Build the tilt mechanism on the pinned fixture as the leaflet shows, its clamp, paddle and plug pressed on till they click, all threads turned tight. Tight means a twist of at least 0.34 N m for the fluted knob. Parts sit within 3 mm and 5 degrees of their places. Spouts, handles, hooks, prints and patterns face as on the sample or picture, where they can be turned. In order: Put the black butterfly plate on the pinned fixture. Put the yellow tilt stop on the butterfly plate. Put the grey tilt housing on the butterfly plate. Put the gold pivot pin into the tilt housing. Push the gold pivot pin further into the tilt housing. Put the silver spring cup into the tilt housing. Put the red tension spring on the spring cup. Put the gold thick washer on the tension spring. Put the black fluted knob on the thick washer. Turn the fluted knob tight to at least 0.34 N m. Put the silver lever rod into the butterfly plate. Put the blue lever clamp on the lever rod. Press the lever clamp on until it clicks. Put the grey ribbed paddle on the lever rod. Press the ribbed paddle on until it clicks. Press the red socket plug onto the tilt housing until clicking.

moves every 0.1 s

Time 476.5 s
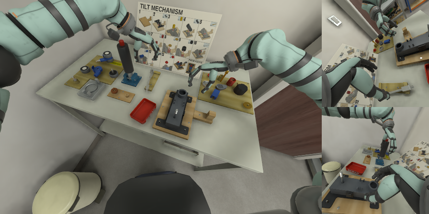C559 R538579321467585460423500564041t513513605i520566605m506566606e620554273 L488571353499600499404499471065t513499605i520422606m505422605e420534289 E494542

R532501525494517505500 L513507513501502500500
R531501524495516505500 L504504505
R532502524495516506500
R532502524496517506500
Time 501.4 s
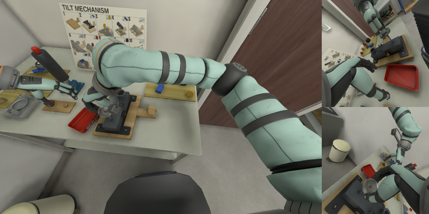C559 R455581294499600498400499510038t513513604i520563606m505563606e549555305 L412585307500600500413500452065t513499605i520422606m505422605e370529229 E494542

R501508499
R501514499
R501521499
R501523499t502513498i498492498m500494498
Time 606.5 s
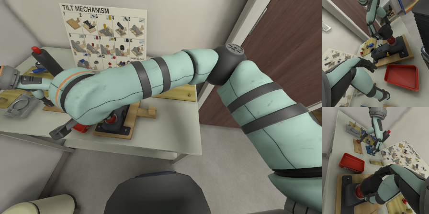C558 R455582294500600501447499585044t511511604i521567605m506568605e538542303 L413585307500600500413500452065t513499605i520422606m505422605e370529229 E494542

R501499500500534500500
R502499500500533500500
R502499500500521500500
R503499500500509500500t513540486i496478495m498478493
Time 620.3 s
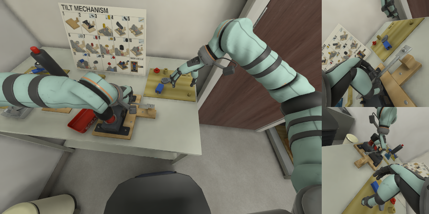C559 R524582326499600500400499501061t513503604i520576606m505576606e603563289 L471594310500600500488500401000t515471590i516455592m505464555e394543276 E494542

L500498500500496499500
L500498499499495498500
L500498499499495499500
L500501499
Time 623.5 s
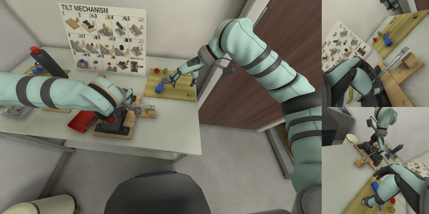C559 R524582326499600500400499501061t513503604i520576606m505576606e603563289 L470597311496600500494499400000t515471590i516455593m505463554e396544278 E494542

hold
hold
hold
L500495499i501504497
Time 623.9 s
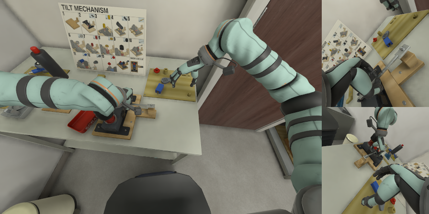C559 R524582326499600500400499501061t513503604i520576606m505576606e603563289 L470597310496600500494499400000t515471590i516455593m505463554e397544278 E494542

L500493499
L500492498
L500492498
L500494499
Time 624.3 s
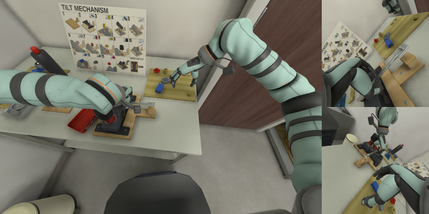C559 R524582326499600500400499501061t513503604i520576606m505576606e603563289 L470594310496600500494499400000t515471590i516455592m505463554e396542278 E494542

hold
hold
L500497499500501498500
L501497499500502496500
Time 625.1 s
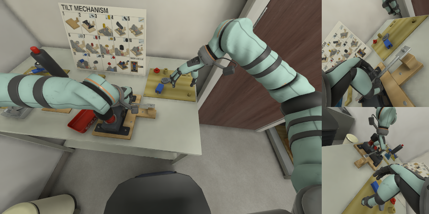C559 R524582326499600500400499501061t513503604i520576606m505576606e603563289 L470596310500600499492499400000t515471590i516455592m505463554e394544277 E494542

L498502499500500501500
L500504499500500502500
hold
hold
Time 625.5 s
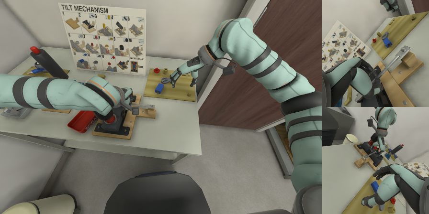C559 R524582326499600500400499501061t513503604i520576606m505576606e603563289 L470597311498600499492499400000t515471590i516455592m505463554e395545277 E494542

hold
L500495498
L500493498
L500492499
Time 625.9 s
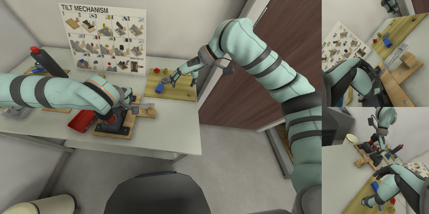C559 R524582326499600500400499501061t513503604i520576606m505576606e603563289 L470596310498600499492499400000t515471590i516455592m505463554e395544277 E494542

L500492499
L500494499
hold
hold
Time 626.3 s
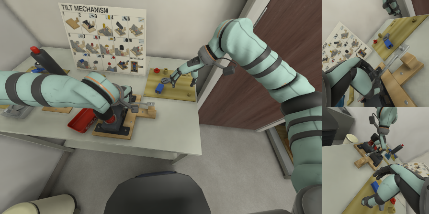C559 R524582326499600500400499501061t513503604i520576606m505576606e603563289 L470594310498600499492499400000t515471590i516455592m505463554e395542277 E494542

hold
L501497499500500499500
L501497499500500498500
L501500499
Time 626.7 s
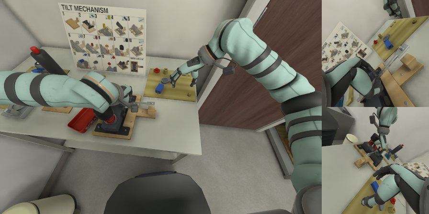C559 R524582326499600500400499501061t513503604i520576606m505576606e603563289 L471594311500600499492499400000t515471590i516455592m505463554e395542277 E494542

L500503499
L498503499
L497501499
L498502499501500501500
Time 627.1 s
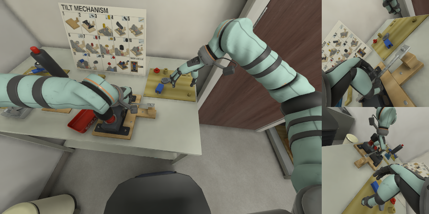C559 R524582326499600500400499501061t513503604i520576606m505576606e603563289 L470596311500600499492499400000t515471590i516455592m505463554e394544276 E494542

L500504499501500502500
hold
hold
hold
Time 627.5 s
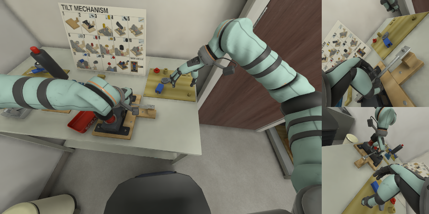C559 R524582326499600500400499501061t513503604i520576606m505576606e603563289 L470597311498600500492500400000t515471590i516455592m505463554e395545277 E494542

L500495498
L500493498
L500492499
L500492499
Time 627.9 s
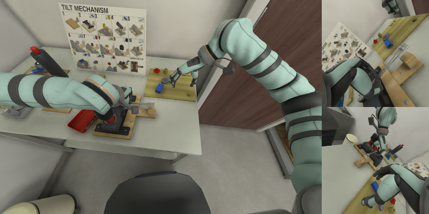C559 R524582326499600500400499501061t513503604i520576606m505576606e603563289 L470595311498600500492500400000t515471590i516455592m505463554e395543277 E494542

L500494499
hold
hold
hold
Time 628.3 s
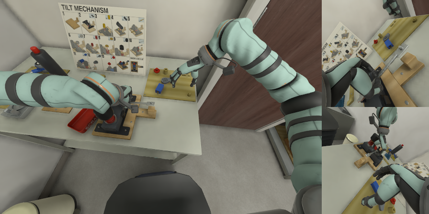C559 R524582326499600500400499501061t513503604i520576606m505576606e603563289 L470594311498600500492500400000t515471590i516455592m505463554e395542277 E494542

L501499499500501499500
L502500499
L501501499500500499500
L501502499
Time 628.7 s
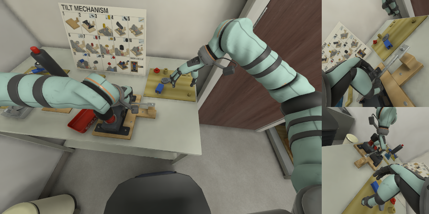C559 R524582326499600500400499501061t513503604i520576606m505576606e603563289 L471595311500600500491500400000t515471590i516455592m505463554e395543277 E494542

hold
hold
hold
L499497499500500499500
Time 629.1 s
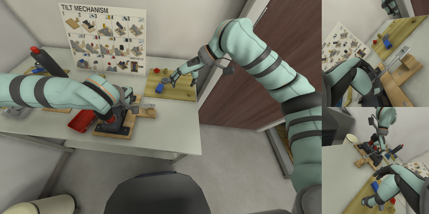C559 R524582326499600500400499501061t513503604i520576606m505576606e603563289 L471595311500600500491500400000t515471590i516455592m505463554e395544277 E494542

L498496499
L498497499t500497499i501505497
L498498499
L499499499
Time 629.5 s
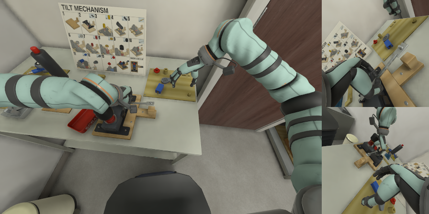C559 R524582326499600500400499501061t513503604i520576606m505576606e603563289 L470595311501600500491500400000t515471590i516456592m505463554e394544276 E494542

L501501499
L501502498500500501500
L500502498
L500501499500500501500
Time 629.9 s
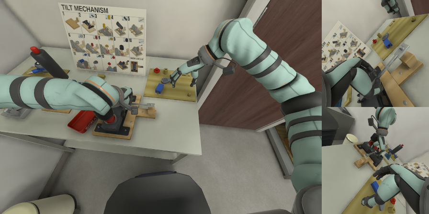C559 R524582326499600500400499501061t513503604i520576606m505576606e603563289 L470597311499600499491499400000t515471590i516456592m505463554e394544277 E494542

L500501499500500501500
hold
hold
hold
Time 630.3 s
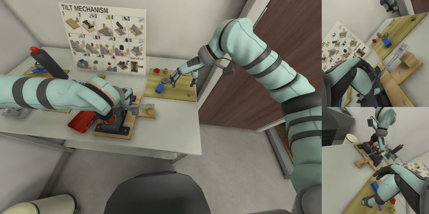C559 R524582326499600500400499501061t513503604i520576606m505576606e603563289 L470597311499600499491499400000t515471590i516456592m505463554e395545277 E494542

L500501499501500504500
L501504499501500507500
L502505499501499508500
L501504499501499508500
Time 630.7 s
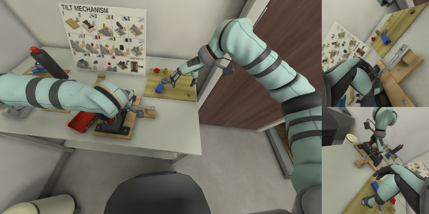C559 R524582326499600500400499501061t513503604i520576606m505576606e603563289 L470600311489599501492500400000t515471590i516456592m505463554e399545280 E494542

L500501499501500505500
hold
L500499498
hold
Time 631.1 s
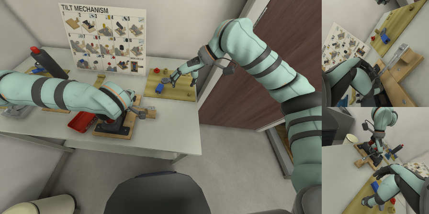C559 R524582326499600500400499501061t513503604i520576606m505576606e603563289 L470600311486599501492500400000t515471590i516456592m505463554e401544281 E494542

R499498499500501500500t500497500i500503500m500503500 L500499499t500497499i500503498
R498496500500505500500t500492500i500509500m500508500 Lt500499500i500501500
R497494501500510500500t500492500m500508500 Lt500501500i500499500
R494495504500514500500e497500502 Lt500502500i500499500
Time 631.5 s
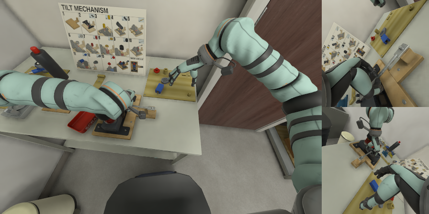C559 R523581327500600500401500512076t512495604i520584606m506583606e603562289 L470600311486599501492500400001t515472591i516455592m505463554e401544281 E494542

R491498506500517500500e494501504 L499497499t500502500i500498500
R490501507500519500500e494501504 L499489499500501500500t500503500i500498500
R490502507500519500500 L499479499500504499500t500506500i500493499m500500501
R490503507501519500500 L499467498500508499500i499491499m500501504
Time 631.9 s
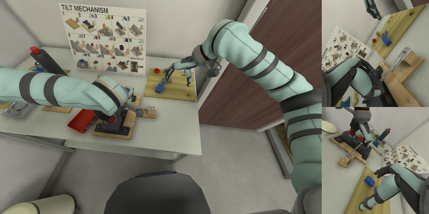C559 R519582331500600499408500540078t512494604i520585606m506584606e602562290 L470594311487599502487500401008t515477590i516450592m505463554e399541280 E494542

R490504506501519500500 L497458498500511498500t500502500m500501506
R490505506500518500500 L493452498499513498500t500499500m500501506
R490505506500518500500 L489450498499515498500m500500504
R491505506501519500500 L482451498499515498500m500500503
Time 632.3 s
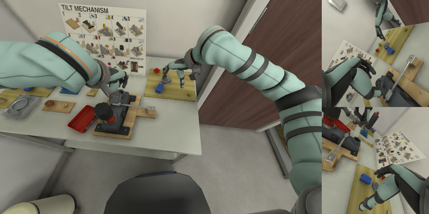C559 R515585334500600500424500565078t512494604i520585606m506584606e599561292 L466573310490599503467500406010t514477590i515444591m505464561e391532272 E494542

R491506506501519500500 L475455497499515498500
R491506506500519500500 L465465496499515498500
R491506506500519500500 L457477496499515498500
R492506506500518500500 L452491496499515498500
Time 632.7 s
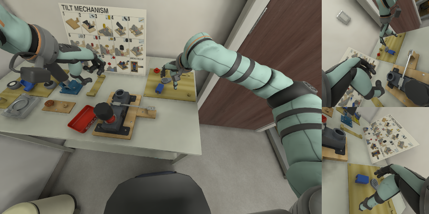C559 R511589337500600500446500584078t512494604i520585606m506584606e594561295 L450560309495600504446500416010t514477590i515444591m505464562e378529254 E494542

R492506506500518500500 L450503496499515499500
R492507505501519500500 L452513496498515499500
R493507505501519500500 L454520496498516499500
R493507506500519500500 L456525496499516500500
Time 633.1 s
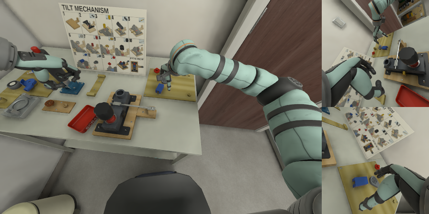C559 R507592340500600500472500596078t512494604i520585606m506584606e587561299 L429567308498600503428501431010t514477590i515444591m505464562e370530234 E494542

R493507506500519500500 L460529497499515500500
R493508505500519500500 L464531497498515500500
R493508505500519500500e478505505 L469531497498514500500
R494509504500518500500e478505505 L479526497499511500500
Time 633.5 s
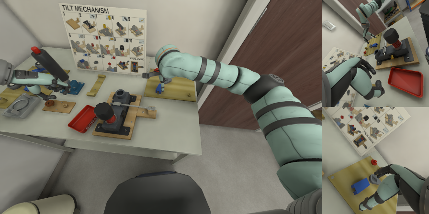C559 R504597343500600499501501600078t512494604i520585606m506584606e578561302 L414581307500600500415500447010t514477590i515444591m505464562e369531228 E494542

R494509504501518500500 L489518497500508500500
R495509504501519500500 L497508498
R496509503500518500500 L501501499500501501500
R497508501500515500500
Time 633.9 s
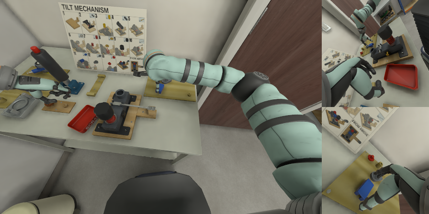C559 R502601345500600500529500596078t512494604i520585606m506584606e569561303 L412585306500600500412500452010t514477590i515444591m505464562e369533228 E494542

R499506500501512501500 L501498499
R500502500501507501500
R501500499500502500500
hold
hold
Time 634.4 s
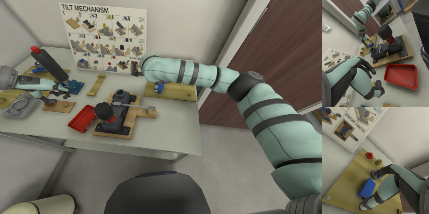C559 R501603345500600500537500593078t512494604i520585606m506584606e565561304 L412585306500600500412500452010t514477590i515444591m505464562e369533228 E494542

hold
hold
L502498499
R502498499
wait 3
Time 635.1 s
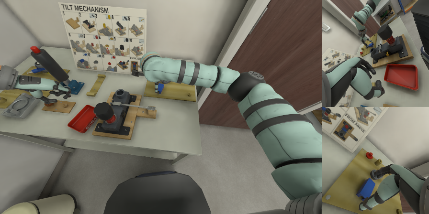C559 R502603345500600500537500593078t512494604i520585606m506584606e566561304 L412585306500600500412500452010t514477590i515444591m505464562e369533228 E494542

R500502499t500506500i500495500m500495500
R501505499499499500500t500512500i500490500m500490500
R501506499t500512500i500490500m500489500
R501505499t500511500i500490500m500489500
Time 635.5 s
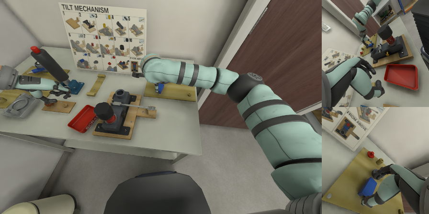C559 R501605345500600499536501593059t513504605i520576606m505576606e566563304 L412585306500600500412500452010t514477590i515444591m505464562e369533228 E494542

R501504499t500505500i500491500m500495500
R501502499t500505500i500497500m500495500
Rt500502500i500502500m500499500
Rt501508499i499499499m500497499
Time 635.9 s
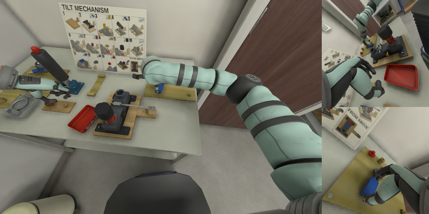C559 R501607346500600499536501593050t512508605i520571606m505570606e565564303 L412585307500600500412500452010t514477590i515444591m505464562e369533228 E494542

Rt501513499i499495500m500494499 L501498500
Rt501514499m500493499
Rt500514499i500493500m500491499
hold
Rt500514498
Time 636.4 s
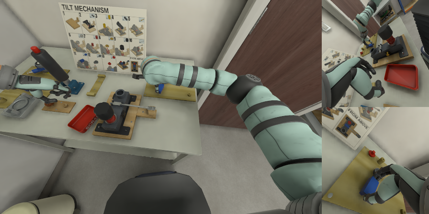C559 R501607346500600499536501593047t513510605i520570606m506570605e565564303 L412585307500600500412500452010t514477590i515444591m505464562e369533228 E494542

R501493498500498500500
R500487497500495500500
R495483495500490500500
R491482491500485500500
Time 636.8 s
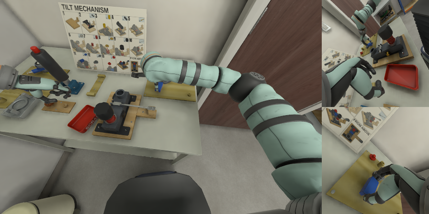C559 R500601344500600499525501597047t513510604i520570606m506570606e567562304 L412585307500600500412500452010t514477590i515444591m505464562e369533228 E494542

R488483489500482500500
R486484488500482500500
R486485488500482500500
R485486487500481501500
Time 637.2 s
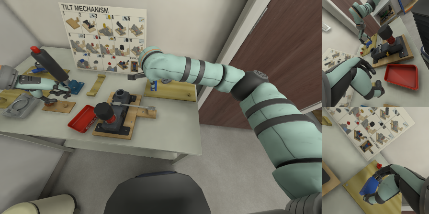C559 R493595339501600500497500600047t513510604i520570606m506570606e567560304 L412585307500600500412500452010t514477590i515444591m505464562e369533228 E494542

R485487487500481501500
R485487487500482501500
R484488486500482500500
R484488486500481500500
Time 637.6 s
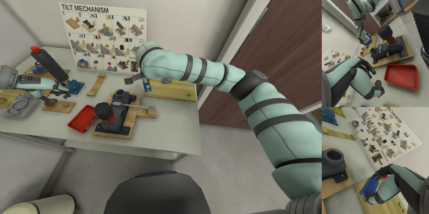C559 R485590333501600500468500595047t513510604i520570606m506570606e566560304 L412585307500600500412500452010t514477590i515444591m505464562e369533228 E494542

R484489486500481501500
R484490486500482501500
R484490486500482500500
R484490486500482500500
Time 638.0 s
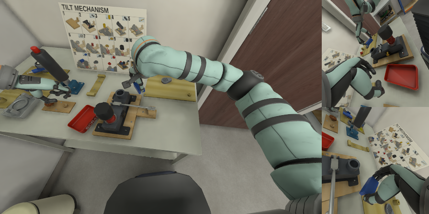C559 R478586328501600500443500582047t512510604i520570606m506570606e564560304 L412585307500600500412500452010t514477590i515444591m505464562e369533228 E494542

R483491486500481501500
R483491486500481501500
R484492486500482500500
R483493485500482500500
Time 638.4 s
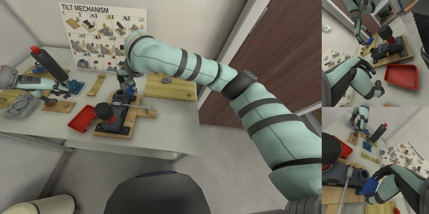C559 R470583322501600500422500562047t512510604i520570606m506570606e560561304 L412585307500600500412500452010t514477590i515444591m505464562e369533228 E494542

R482495485499482501500
R483496485499481501500
R483498485500481500500
R483501486500482500500
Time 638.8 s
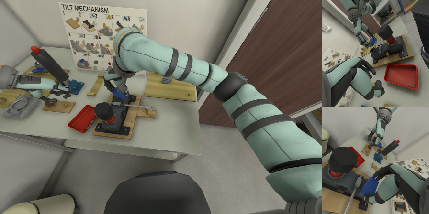C559 R461583315501600500407501537047t513510604i520570606m506570606e554562304 L412585307500600500412500452010t514477590i515444591m505464562e369533228 E494542

R485505487500482501500
R488509489500483501500e487515494
R493511493500487500500
R497509496500490500500
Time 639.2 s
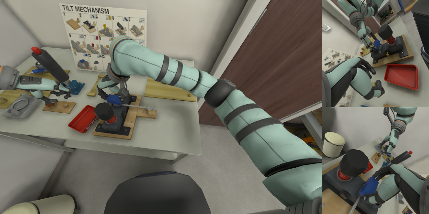C558 R456588312501600499401501514047t512510604i520570606m506570606e548567302 L412585307500600500412500452010t514477590i515444591m505464562e369533229 E494542

R500505498
hold
hold
hold
R502501499501500500500
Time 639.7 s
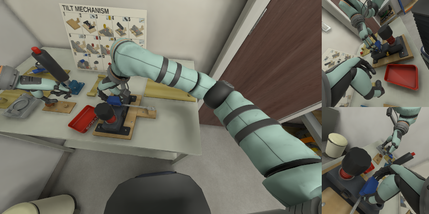C558 R456589312500600500401500512047t512510604i520570606m506570606e548568302 L412585307500600500412500452010t514477590i515444591m505464562e369533229 E494542

R503503499502500500500
R503504499t502514498m499492498
R502505499
R501506499
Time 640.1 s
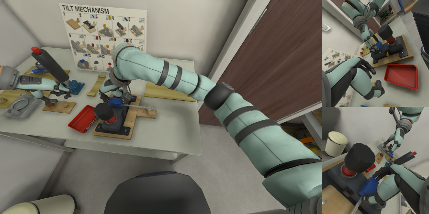C558 R457592312500600501401500512047t514510604i520570606m505570605e549570301 L412585307500600500412500452010t514477590i515444591m505464562e369533229 E494542

R501505499
R501503499
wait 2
Rt500514498
Rt500511499i500495500m500494499
Rt500504500i500498500m500498500
Rt500499500i500501500m500501500
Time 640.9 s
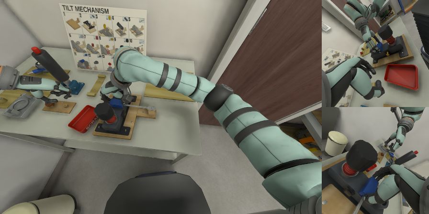C558 R457593312500600501401500512048t513509604i520571606m505570605e549571301 L412585307500600500412500452010t514477590i515444591m505464562e369533229 E494542

Rt500499500i500501500m500501500
Rt500498500i500502500m500502500
Rt500498500i500503500m500502500
Rt500498500i500503500m500503500
Rt500497500i500501500m500501500
